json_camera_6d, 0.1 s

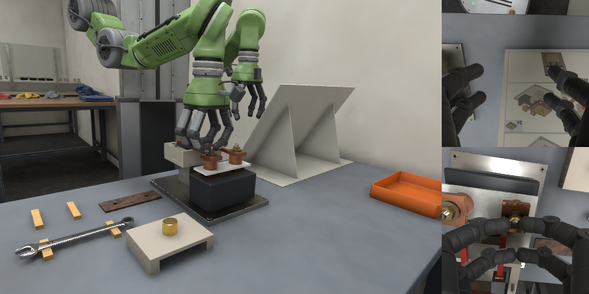R -33 8 561, -5 97 24, -66 15 -73, 8, tips 19 -12 130, 18 12 131, -18 8 128, -18 -7 128. L 71 -100 816, -5 97 25, 78 -11 62, 71, tips 18 44 147, 18 -43 146, -18 -44 147, -18 44 146. Base. Camera 271, 5 -97 -25
{"right": {"position": [-0.033, 0.008, 0.561], "rotation": [0.748, 0.197, -0.633, -0.662, 0.152, -0.734], "gripper": 0.008, "thumb": [0.019, -0.012, 0.130], "index": [0.018, 0.012, 0.131], "middle": [-0.018, 0.008, 0.128], "ring": [-0.018, -0.007, 0.128]}, "left": {"position": [0.071, -0.100, 0.816], "rotation": [-0.627, -0.227, 0.746, 0.777, -0.114, 0.619], "gripper": 0.071, "thumb": [0.018, 0.044, 0.147], "index": [0.018, -0.043, 0.146], "middle": [-0.018, -0.044, 0.147], "ring": [-0.018, 0.044, 0.146]}, "base": [0.000, 0.000, 0.000]}

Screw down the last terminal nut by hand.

{"right": {"position": [-0.024, 0.008, 0.567], "rotation": [0.326, 0.247, -0.913, -0.944, 0.033, -0.328], "gripper": 0.000, "thumb": [0.019, -0.009, 0.129], "index": [0.018, 0.006, 0.128], "middle": [-0.018, 0.008, 0.128], "ring": [-0.018, -0.006, 0.128]}, "left": {"position": [0.071, -0.100, 0.816], "rotation": [-0.627, -0.227, 0.745, 0.777, -0.114, 0.619], "gripper": 0.072, "thumb": [0.018, 0.044, 0.147], "index": [0.018, -0.044, 0.146], "middle": [-0.018, -0.044, 0.146], "ring": [-0.018, 0.044, 0.146]}, "base": [0.000, 0.000, 0.000]}
